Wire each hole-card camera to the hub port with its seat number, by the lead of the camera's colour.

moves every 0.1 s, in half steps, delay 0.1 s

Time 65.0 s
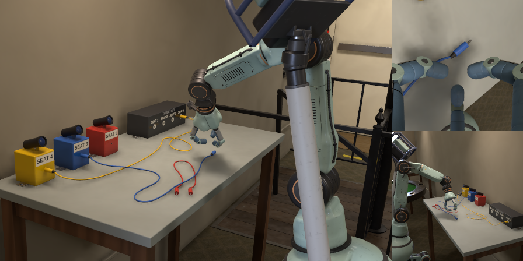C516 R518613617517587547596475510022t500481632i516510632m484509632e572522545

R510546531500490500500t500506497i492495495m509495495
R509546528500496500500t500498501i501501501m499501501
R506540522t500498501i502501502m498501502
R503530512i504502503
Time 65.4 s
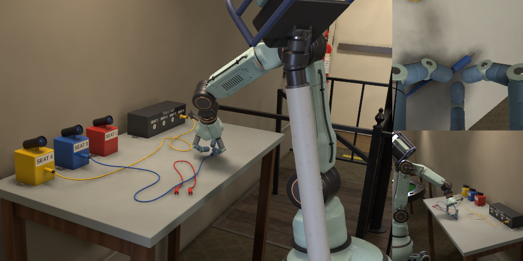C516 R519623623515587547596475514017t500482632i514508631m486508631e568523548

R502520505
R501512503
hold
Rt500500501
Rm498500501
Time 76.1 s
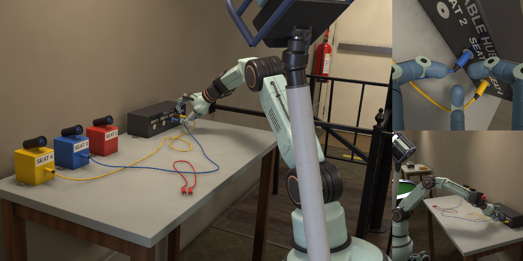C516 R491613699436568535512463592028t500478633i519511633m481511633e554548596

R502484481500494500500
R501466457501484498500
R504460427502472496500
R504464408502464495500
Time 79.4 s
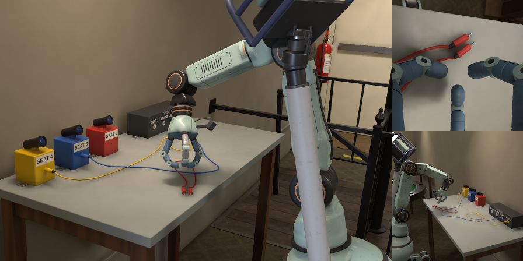C516 R495615549508586450421475444026t500479632i518511633m482511633e563524550

R505544469t500506497i492495495m508495495
R503538479t500498501i501500501m499500501
R501530487t500499502i502501502m498501502
R501520494t500498502
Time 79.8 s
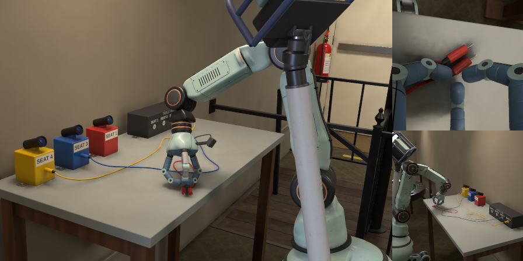C516 R496624543508587451421475443016t500482631i513508631m487507631e561525551

R501512498
hold
hold
Rt500498502
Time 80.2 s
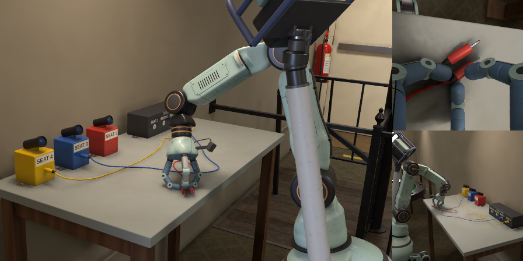C516 R496625543508587451421476443019t500483631i516509633m485509632e561525551

Rm498500501
hold
R501508498t500503502i495498500m503498501
R501508498497500501500t500504502
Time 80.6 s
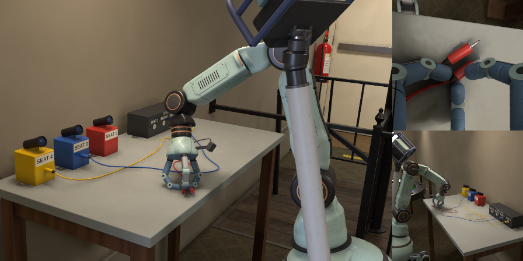C516 R496625543508587452421476443019t500483632i516509633m485509632e561525551

Rt500504501i495497500m504497500
Rt500499500i496497500m505497500
R497510497i496497500
Rm500500499
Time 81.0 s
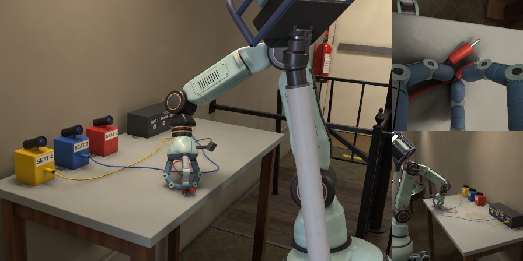C516 R496625543508587451421476443012t500485633i511507632m489506634e561525551

Rt500499500i497498501
Ri497498501
hold
Rt500501500i500500501m502499499
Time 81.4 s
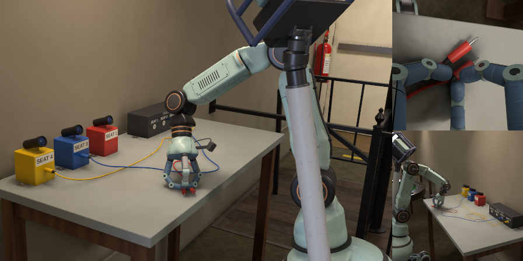C516 R496625543508587451421475443011t500484632i509505631m489506632e561525551

Rt500504498i498499499m505497497
hold
Rt500503499
hold
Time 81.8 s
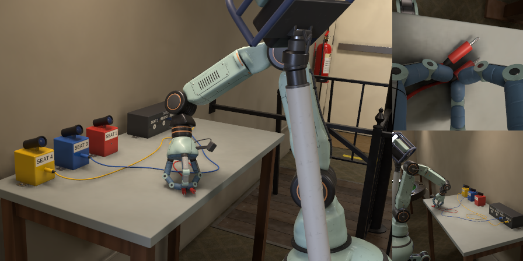C516 R496625543508587451421475444007t500486631i508504629m490506632e561525551

hold
hold
hold
hold
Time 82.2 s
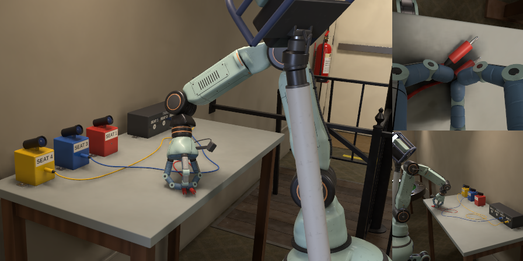C516 R496625543508587451421476443007t500486631i508504628m491505631e561525551

hold
hold
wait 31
R499502497
R499494497
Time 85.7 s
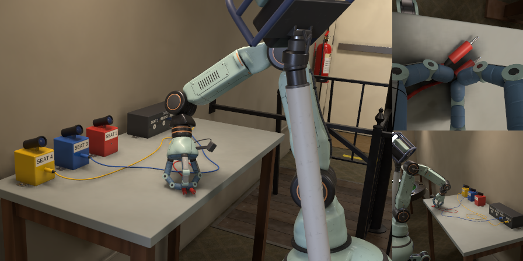C516 R496625543508587451421476443006t500486631i508504629m491505631e561525551

R499484497i499500501
R499476497t500502499
R500472500i498499500
R500472500t500503499m503498499
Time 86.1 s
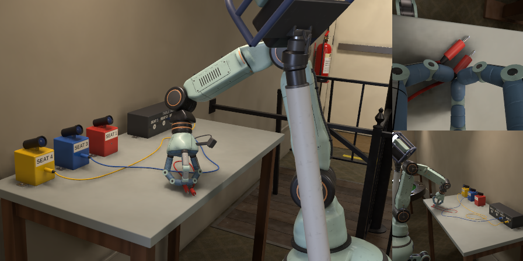C516 R496621543508587451421475443005t500486631i507504630m492505631e563524550

R500482500
Rm502498499
Ri499500500
Rm502497498
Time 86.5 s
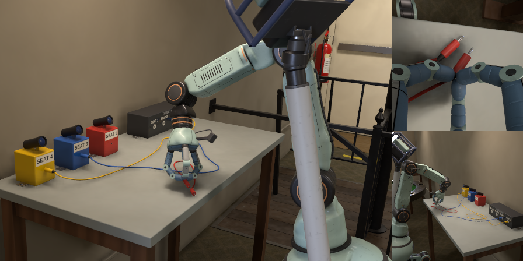C516 R496619543508587451421475443004t500487632i506503630m493506632e564524550

R499496502m503497498
R497480507502508501500
R492464514503518503500t500503499
R486460527504530506500i498499500
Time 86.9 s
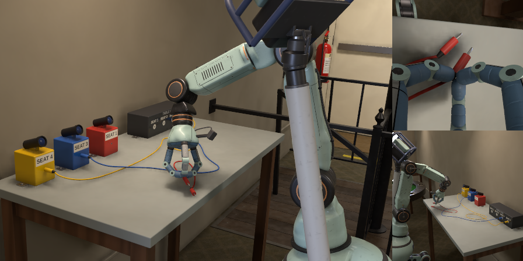C516 R495614545504587451418475448004t500487632i506503630m493506632e567523549

R479466539505540509500
R474470543507544510500t500503498i498499499
R473474541507546510500
R473478541507546510500
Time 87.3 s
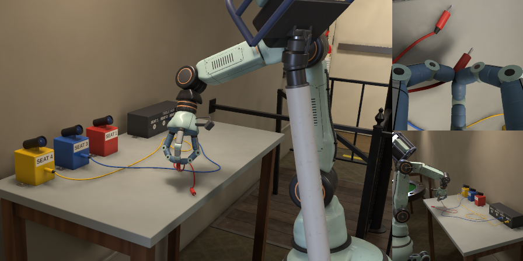C516 R489608554483589457407471476003t500487632i506503630m493506632e573522545

R474482539507546510500
R476486540507546510500
R476488540509546510500
R474490539509544510500
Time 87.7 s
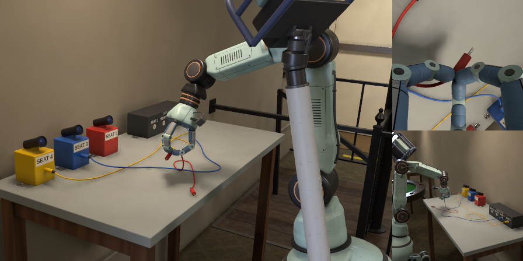C516 R483604563464589471407464508003t500487632i506503630m493506632e578521542

R475492537507544510500
R475496537507546510500
R475498537507546510500
R475500537509546510500
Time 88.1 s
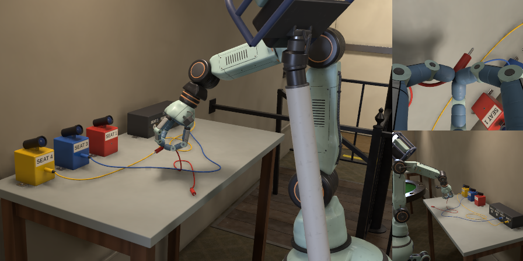C516 R477603572451587491417457536003t500487632i506503630m493506632e581521541

R474502539509546508500
R474504539507546510500
R472504538507546510500
R473506536507548510500
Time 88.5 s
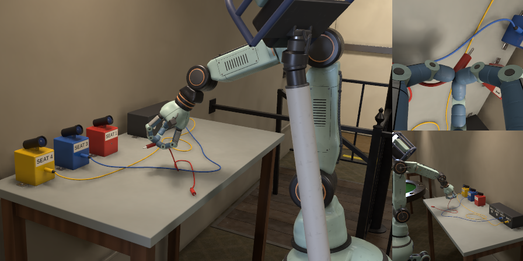C516 R471604581446583514437450559003t500487632i506503630m493506632e580521543

R473508536507548510500
R472512538509546510500
R472514540509546510500
R472516540507546510500
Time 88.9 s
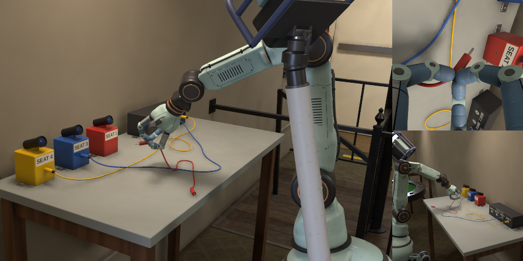C516 R464606590449578536464443574003t500487632i506503630m493506632e573522547

R471520542509548510500
R468522543508548512500
R465522539508546512500
R467524536507542510500
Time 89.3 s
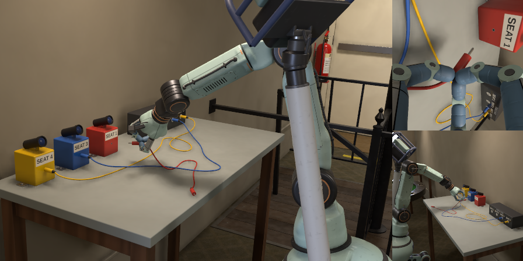C516 R458611599460572556496437578003t500487632i506503630m493506632e559525550

R468524532508536508500
R472524525506526507500
R476520516503516503500
R485512509
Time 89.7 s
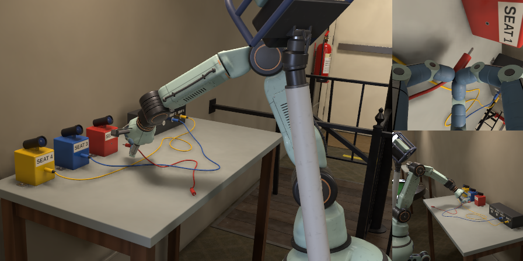C516 R451616605470569566514435574003t500487632i506503630m493506632e546531552

hold
hold
hold
R488498503
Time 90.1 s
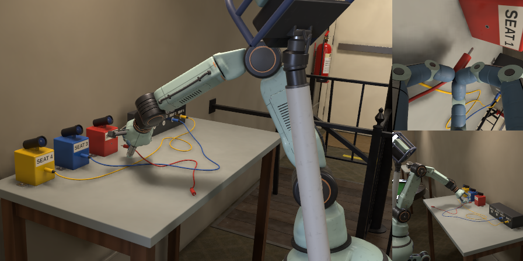C516 R451616606470569566515435574003t500487632i506503630m493506632e545531553

R475496507
R470498509
R470496509
R476498509
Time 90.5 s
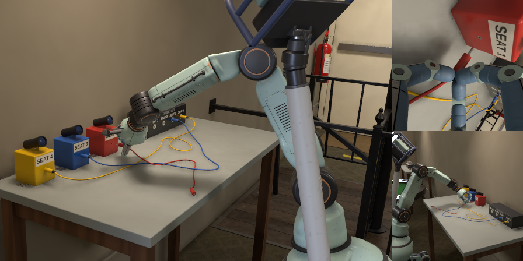C516 R445616607470569566515435574003t500487632i506503630m493506632e540534553

R484502511
R493506512
R496506514
R498506514
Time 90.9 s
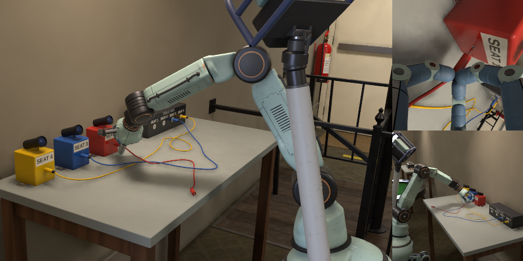C516 R443616610470569566515435574003t500487632i506503630m493506632e538535554

R499506513501500503500
R498502504506496511500
R496498498510492517500
R497498497513490521500
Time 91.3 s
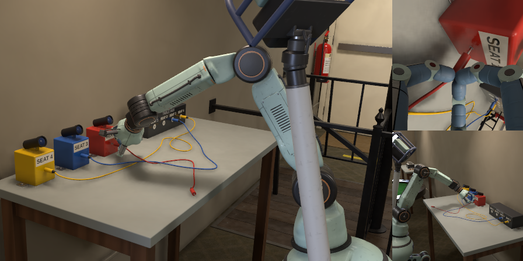C516 R442617611463564568517433572003t500487632i506503630m493506632e540534554

R497500497511490520500
R499502497505494513500t500501500i499501500
Ri500501501m502499500
R500500500t500503501i498500502m503498501
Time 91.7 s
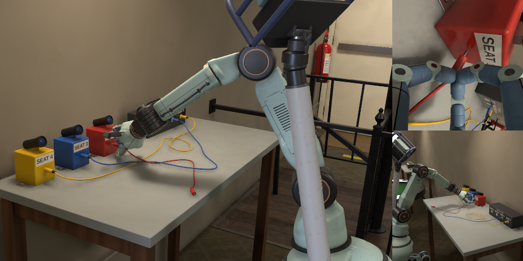C516 R442617611454556569521431570001t500489631i506502630m493504631e541533554

Rt500503501
Rt500504501i497499501m503498500
Rt500505500
Rt500502498i497499498m504498497
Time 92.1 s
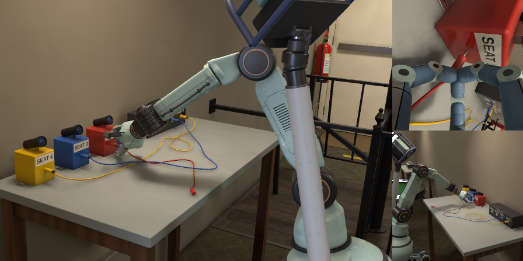C516 R442617610454556569521431570000t500491633i506503633m493504634e541533554

R496498505t500506495i491495493m510494492
R492496508t500510492i485492488m516491487
R490498507t500510493i487492489m514492488
R491500505t500510493i486492489m514492488
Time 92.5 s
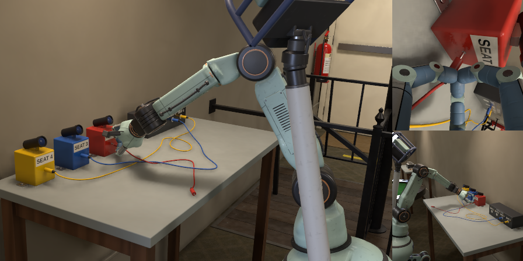C516 R440616612454556569521431570000t500492633i505504633m495503633e541534554

R491500505i486491488m515492487
R491500505t500511492i485491487
R491502505m516491486
R491502505t500512491i484490486m516491485
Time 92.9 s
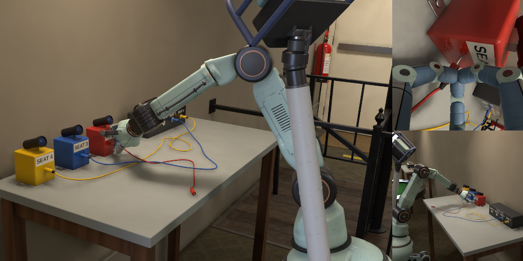C516 R438616613454556569521431570000t500492633i505504633m495503633e539535555

Rt500511492i486491488m515492487
Rt500506496i491494493m509495493
Rt500502498i497497497m503498497
Ri498497497
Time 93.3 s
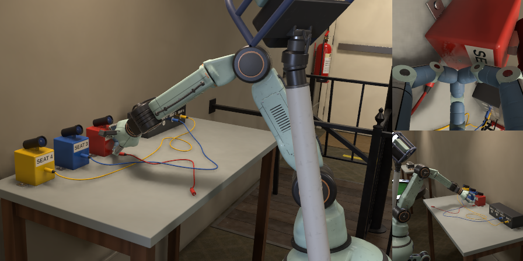C516 R438616613454556569521431570000t500492633i506503633m494503634e539535555

Rt500502498
Rm503498497
R506500496
R515500491501500498500i497498498
R517500490
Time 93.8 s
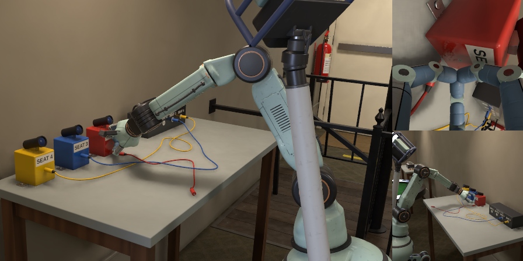C516 R439616612454556569521431570000t500491633i506503632m494503633e540534555

R514500493
Rt500500499i501500499m500499498
R503500499t500493500i508504500m492504499
R503500499t500487501i514508501m486507500
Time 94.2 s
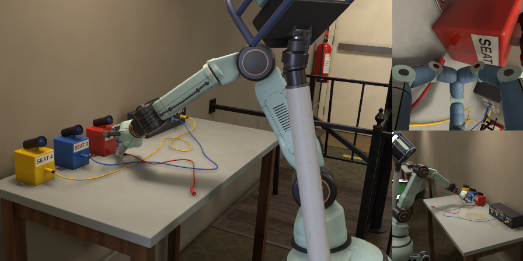C516 R441616611455556569520431569000t500491632i507503632m493503633e541534554

R505498498t500488501i513507501m487508501
R506496496t500493500
R509492495i503502500m497502500
R511488494i500501500
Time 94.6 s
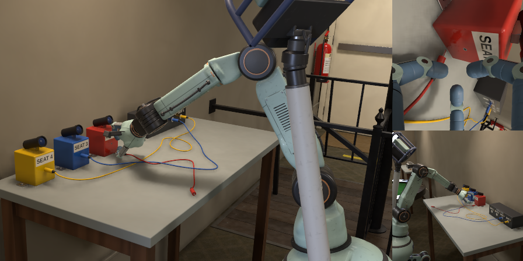C516 R442615610455556569520431569029t500478633i520510633m480511633e543533554

R512484492m501500500
R509486495
hold
Rt500501500i499500500m501500500
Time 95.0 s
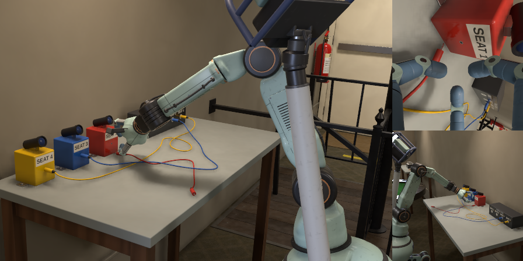C516 R444612609455556569520431569030t500477633i520511633m480511633e545531553

hold
R501500498
R503500497494500493500
R509498495487502485500
R513496495476502481500
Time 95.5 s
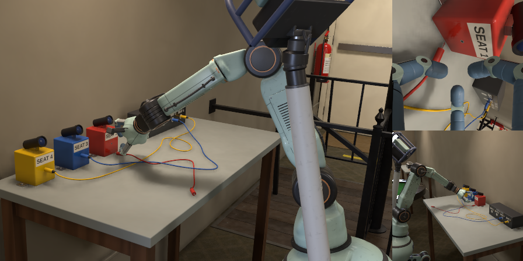C516 R445613609457560568518432571028t500478633i519511633m481511633e546531553

R516496494468500479500
R517496490461494485500
R518498488458486492500
R520496489462482503500
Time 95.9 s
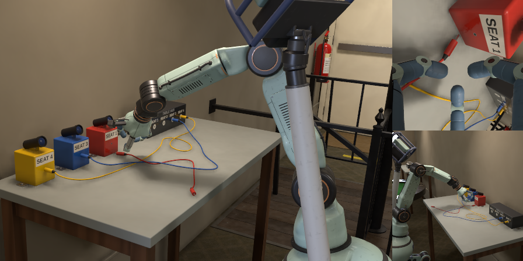C516 R449612607464580549509451587028t500478633i519511633m481511633e549529554

R519496491469482510500
R517498490478484514500
R515500491485488515500
R509500495491494511500
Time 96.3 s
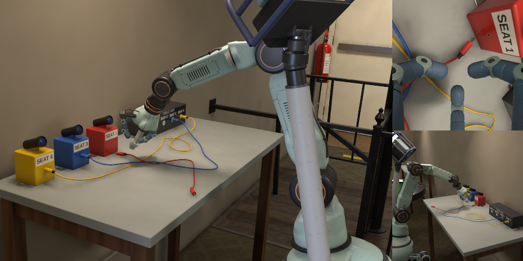C516 R452612604453584527500470595028t500478633i519511633m481511633e556527553

hold
hold
hold
R493512512502488505500t500503500i497498500m503498500
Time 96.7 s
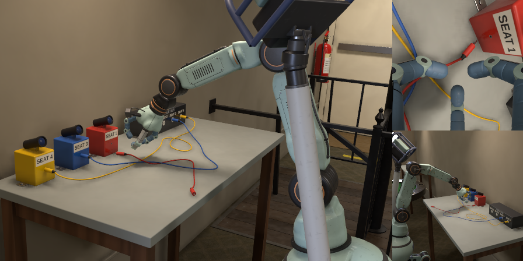C516 R453612604449583524500472596028t500478633i519511633m481511633e557526553

R485522524503478508500t500502499i496498498m504498498
R482526531504476511500t500509495i488493492m513493492
R478526530504478511500t500503498i496498497m505498497
R472532523504486506500t500507496i490495494m509495494
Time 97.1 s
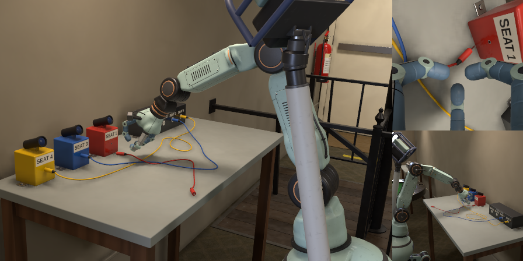C516 R449616609441579518488470594012t500484630i512507628m489506629e552529558

R468536512t500497503i505503504m494503504
R473534506i506503505
R483528504m493504505
R493518501
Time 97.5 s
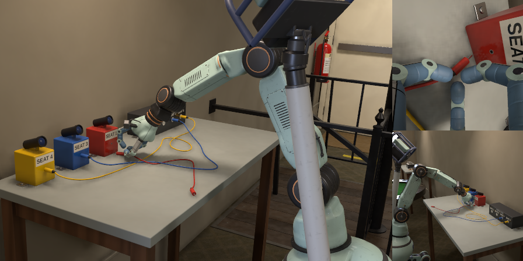C516 R444624611439578516484468594017t500483632i514508631m486508631e546533561

R498512499
hold
hold
R500508500500500500500t500498501
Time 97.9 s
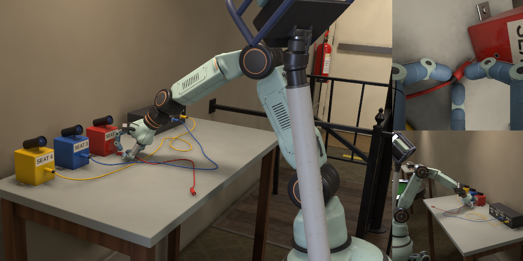C516 R443625611439578516485468594019t500483632i516509632m485510632e545533562

Rt500504501i496498500m503497500
hold
Rt500504501i496498500m503497500
Rt500504500i496498500m503497500
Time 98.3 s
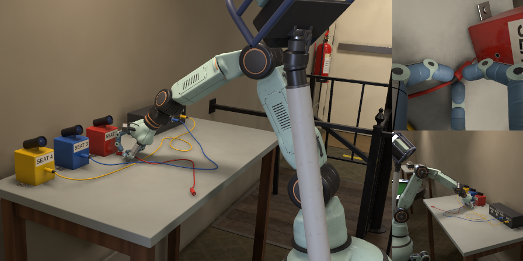C516 R443625611439578516485469594012t500487632i512507633m488508632e545533562

Rt500504500i496498500m503497500
Rt500504500i496497500m503497500
Rt500499500i499500500m500499500
Rt500502498i497498498m503497498
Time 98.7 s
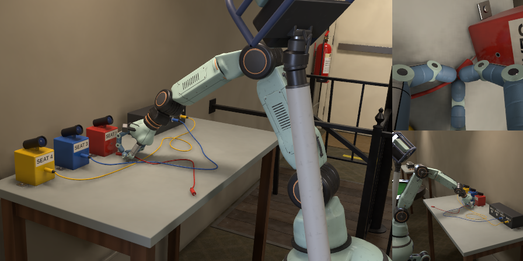C516 R443625612439578516485468594006t500489633i509505633m490507633e545533562

R498504499t500504497i495497496m505496496
R499498497i495497497
R498490499
R500482500t500504498
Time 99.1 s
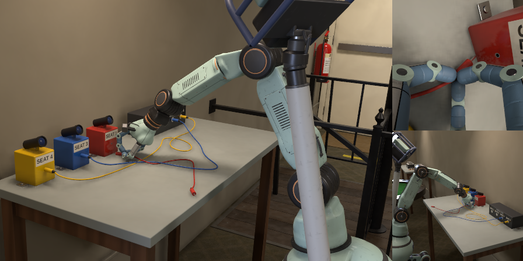C516 R443624611439578516485468594004t500489633i506504630m490507633e546533561

R502476501t500503498i499500500m504497497
R500472500
R500470500
R500482500
